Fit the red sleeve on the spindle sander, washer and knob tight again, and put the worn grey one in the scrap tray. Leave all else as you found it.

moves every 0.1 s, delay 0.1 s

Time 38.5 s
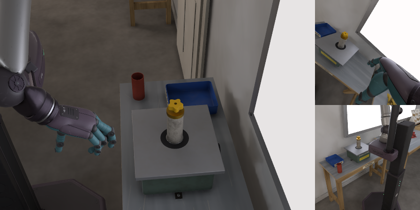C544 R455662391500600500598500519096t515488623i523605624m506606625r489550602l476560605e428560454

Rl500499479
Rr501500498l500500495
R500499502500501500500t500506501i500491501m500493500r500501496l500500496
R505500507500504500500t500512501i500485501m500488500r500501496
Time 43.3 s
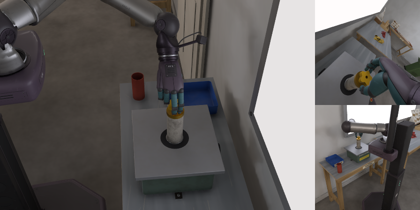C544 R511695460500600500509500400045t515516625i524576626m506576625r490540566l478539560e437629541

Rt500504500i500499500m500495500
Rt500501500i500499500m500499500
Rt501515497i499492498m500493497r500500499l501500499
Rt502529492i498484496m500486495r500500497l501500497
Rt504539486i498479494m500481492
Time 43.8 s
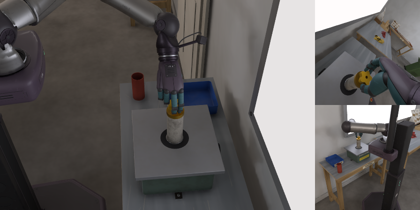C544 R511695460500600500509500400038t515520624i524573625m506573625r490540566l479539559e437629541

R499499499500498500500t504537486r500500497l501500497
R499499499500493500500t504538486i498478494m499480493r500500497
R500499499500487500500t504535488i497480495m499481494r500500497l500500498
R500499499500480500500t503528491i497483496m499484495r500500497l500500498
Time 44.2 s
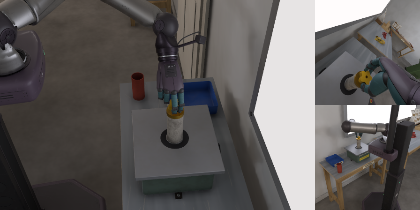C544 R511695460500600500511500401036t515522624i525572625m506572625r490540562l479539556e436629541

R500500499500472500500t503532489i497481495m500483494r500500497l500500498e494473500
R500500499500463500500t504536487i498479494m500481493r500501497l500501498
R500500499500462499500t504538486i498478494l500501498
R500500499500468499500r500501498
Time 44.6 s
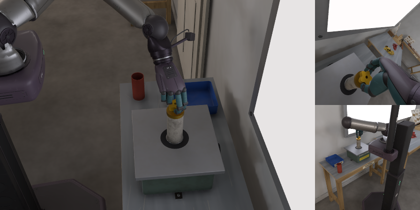C544 R511695459500600500545501411036t515521624i524572625m506572625r490540558l479540553e435620541

R500500500500476499500r500501499l500501499
R500500500500480500500
R500500500500482500500e507455468
R499501499500482500500r499501499l500501499
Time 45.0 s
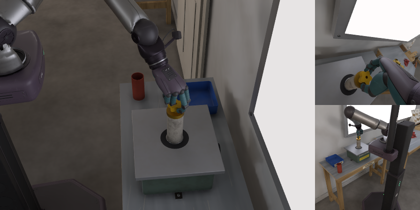C544 R511695459500600500569500427036t515521624i524572625m506571625r490541557l478541551e436601533

R499500500500482500500e510447447
R499500500500482500500e509452446
R499500500500480500500e507474466
R499500500500477500500
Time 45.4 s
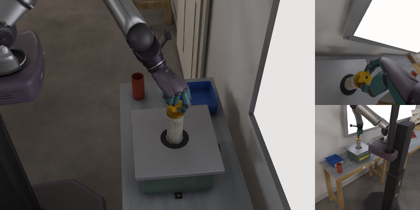C544 R511695459500600500582500443036t515521624i524572625m506571625r490542556l478542551e439585518

R499500500500474500500
R500500500500472499500
R500500500500470499500
R499500500501459500500
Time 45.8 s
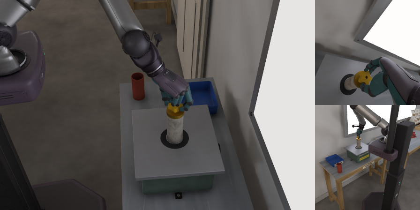C544 R511695459500600500595500469036t515521624i524572625m506571625r490542556l478542551e441586517

R499500500501448500500
R499500500501438500500
R499500501501434499500
R499500501501433500500e534516457
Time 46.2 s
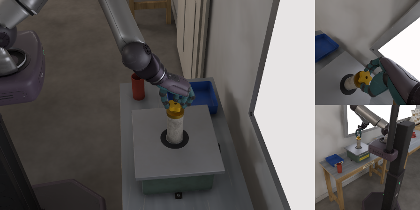C544 R511695459500600499596501527036t515521624i524572625m506571625r490542556l478542551e449591511

R498500500501433500500
R498500500501433500500e528524466
R498500500501433500500
R498500500501433501500e522529475
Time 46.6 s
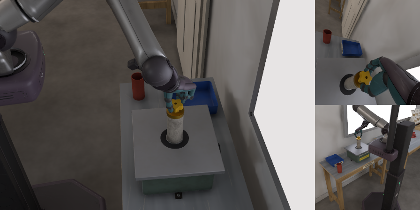C544 R511695459501600499550500587036t516520624i524571625m506571625r490542556l478542551e460596498

R497500500501433501500
R497501500500434501500e514519479
R497501500500434501500e509505473
R497501500500434501500e505495469
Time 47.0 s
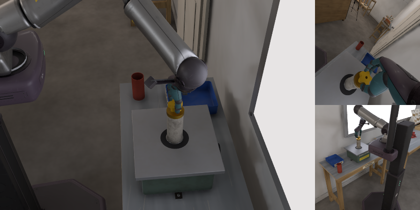C544 R511695460501600500475500597036t516520624i524571625m506570625r490542556l478542551e466604490

R497501499500435501500e502490467
R497501499500444501500e499486462
R498501498500455500500t503531490i498485496m500487495r500501500e497484456
R499500498500470500500t501511498i499495499m500496499e497488462
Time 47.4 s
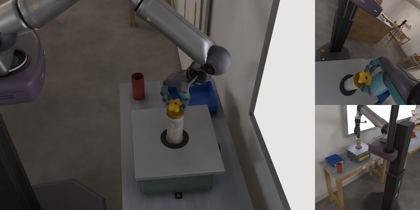C544 R511695460500600500418500557036t515519624i524570625m506570625r490542556l478542551e467601480

R500500498499483499500t500499500i500501500m500501500r500499500
Rt500498500i500504500m500503500r500499500e500499487
Rt500496500i500505500m500505500
R499500499500499500500t500492500i500510500m500511500r500499504l501498504
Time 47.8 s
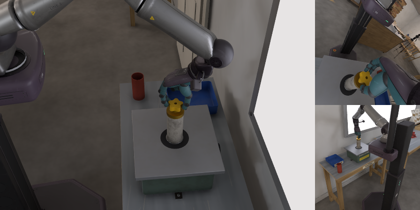C544 R511695460500600500408500539041t515517624i523574625m506573625r490542556l478542550e466597471

Rt500494500i500507500l500499503
Rt500498500i500503500m500504500r500499507l501498505
Rt500501500l500499503
Rr500500504
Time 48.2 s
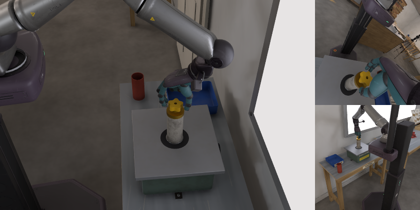C544 R511695459500600500408500538055t515511624i523581626m506582625r490540562l478540555e466597470

Rt500501500r500500502l500500502
R499501501r500500502
Rl501500502
hold
Rl501500501
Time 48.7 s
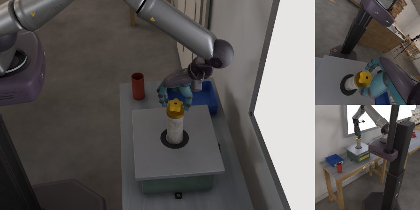C544 R511696459500600500408500539054t515512624i523581626m506581625r490540566l478539558e466597470

R498499500l500500501
hold
hold
R499500500500507500500e500500491
R499500499500516500500
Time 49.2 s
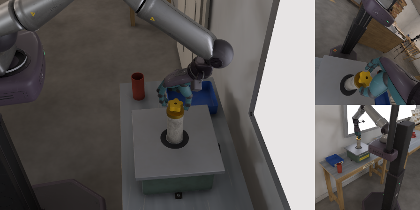C544 R511696460500600500408500539054t515512624i523581626m506581625r490540566l478539559e466597470

R499499499500535500500
R499499499500552500500
R499499500500564500500
R499499499501569500500
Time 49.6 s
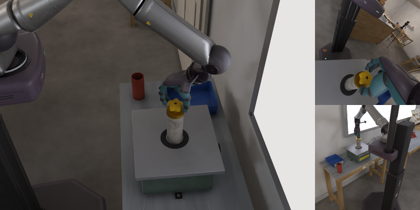C544 R511696460500600499425501566054t515512624i523581626m506581625r490540566l478539559e464594464

R499498499501570500500
R499498499501571500500e475465492
R499498500500571500500
R499499499500571499500
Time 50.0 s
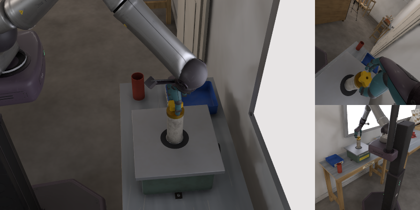C544 R511696460500600500495500600054t515512624i523581626m506581625r490540566l478539559e457584458

R499499499500571499500e471467509
R498499499500570499500e474471517
R497499499500566500500
R497499499499562500500e482481525
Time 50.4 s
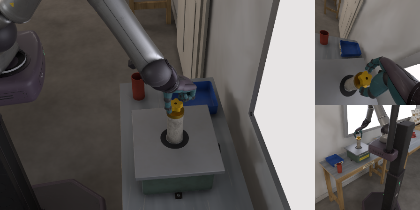C544 R512696460500600501569499572054t515512624i523581626m506581625r490540566l478539559e448573461

R496500499499559501500e488488543
R495501499499557501500e493496563
R496500500499557501500e494505579
R497500500499561500500
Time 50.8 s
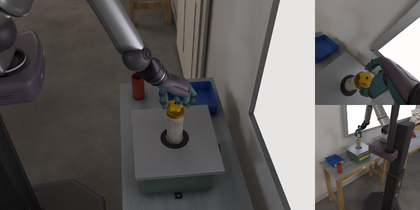C544 R511696460500600501599500510054t515512624i523581626m506581625r490540566l478539559e444568473

R498499500499565500500
R499498501499568500500e492522570
R500497501499570500500e499517537
R500498500498571499500e511512504
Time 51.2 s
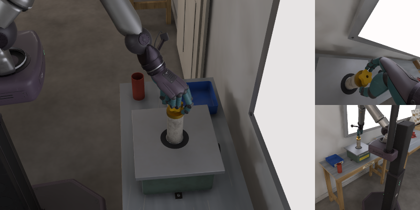C544 R510696460499600502581502442054t515512624i523581626m506581625r490540566l478539559e441574499

R500498499497571500500e523512480
R500498499498571500500e532515463
R500498499499570501500e538521452
R500498500499570501500e540526444
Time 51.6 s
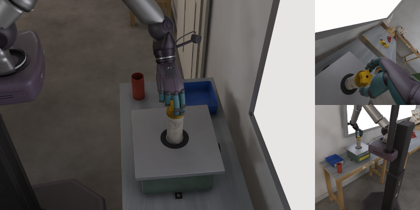C544 R511696460500600501523501403054t515512624i523581626m506581625r490540566l478539559e447578497

R499498499500570501500e539531437
R499499499500571501500e535535432
R499499499500569500500t500505500i500495500m500495500e529537429
R499498498500557501500e520532437
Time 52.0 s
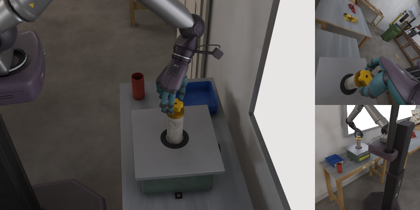C544 R511696460500600500445500416054t515512624i523581626m506581625r490540566l478539559e459586478

R500498498501541501500t500505500i500495500m500495500e511525450
R499498498501523500500t500504500i500495500m500495500e505515466
R499499499501507500500t500504500i500494500m500495500
R499499500500491500500t500499500i500494500m500495500e500503487
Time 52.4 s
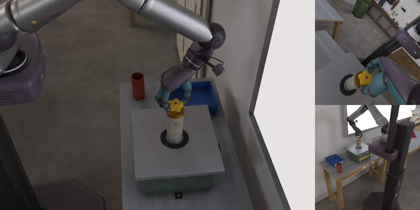C544 R511696460500600500406500466042t515518624i523574626m506575625r490540566l478539559e464595460

R499500500500476500500i500499500m500495500
R500500500500459500500t500502500i500498500m500499500
R500499500500446500500t501510499i500494499m500497499r500500499l501500499
R500499500500437500500t501518497i499490498m500493497r500500497l501500497
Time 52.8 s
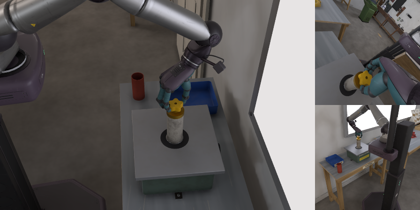C544 R510696459500600500415500448040t515517625i524572626m506571626r490540566l478539559e463594458

R500499500500434500500t502521495i499488497m500490496
R500499500500432500500r500500497l501500497e476466505
R500499501500432500500t502520496i499486497m500489497r500500497
R500499501500432500500l500500498
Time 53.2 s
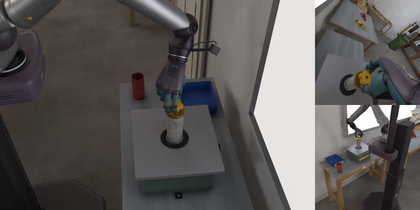C544 R511696459500600500472500404036t515520624i524571626m506570625r490540563l479539556e457584460

R500499501500433500500i498487497r500500497l500500498
R500499501501433499500
R499499501501433499500t503521495r500501497l500501498
R499499502501433500500
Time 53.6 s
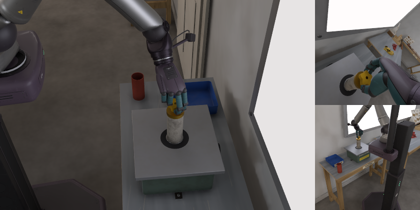C544 R511696459500600500548500412036t513519624i524571626m505570625r490540559l479539554e448574457

R498499502500432500500
R497499502500432500500t504522495m500491497r500501499l500501499e479497453
R496499502500432500500
R496500502501433500500
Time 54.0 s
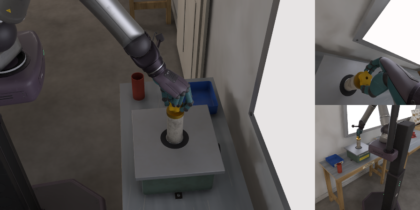C544 R511696459500600500596500472036t513519624i523570626m505569625r490541557l479541552e440569448

R496499502501433500500r499501499l500501499
R496499501501433500500e491531442
R496499501501432500500
R497500501501432500500
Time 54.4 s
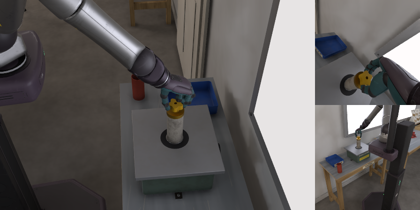C544 R511696460500600499588501547036t514519624i523571626m505570625r490542556l478542551e435576427

R497500500501432500500
R497500500501433500500
R497500500501433501500
R497500500500433501500
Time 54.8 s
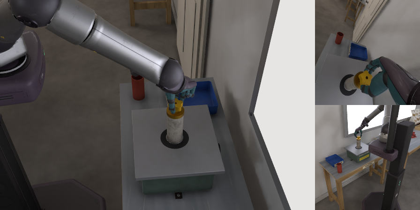C544 R511696460501600500529500596036t514519624i523571626m505570625r490542556l478542551e440588418

R497500500500433501500t504519496i499489497m501492497r500501499
R497500499500433501500t504521496i499488497m501491497
R498500499500435501500t504522495
R498500499499443501500t503522495
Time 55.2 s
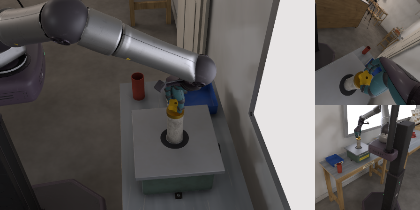C544 R511696460501600500453500588036t515519624i524571626m506570625r490543556l478542551e452600423

R498500499499455501500t502516497i499491498m500493498
R498500499499471501500t501506499i499497499m500498499
R499500499499484501500t500499500i500501500m500501500
R499500499500493500500t500497500i500503500m500503500
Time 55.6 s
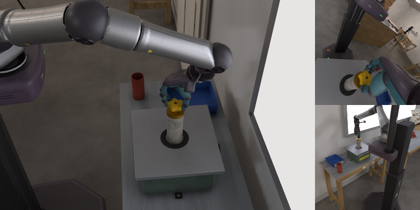C544 R511696460500600500413500549037t515519624i524571626m506570625r490543556l478542551e460605431

Rt500495500i500505500m500505500
Rt501492500i500510500m500511500r500498504l500498503
Rt500496500i500507500m500510500r500499504l500499503
R499499501t500499500i500503500m500505500r500498507l501498505
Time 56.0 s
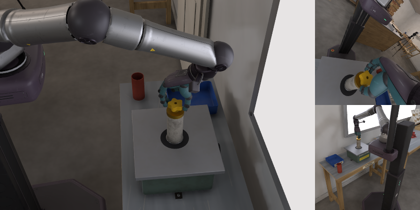C544 R511696459500600500410500543049t515513624i524578626m506577625r490542557l478542551e461606432

Rm501500500l501499503
Rt500501500r500500504
Rm500499500r500500502l500500502
R499499501r500500502
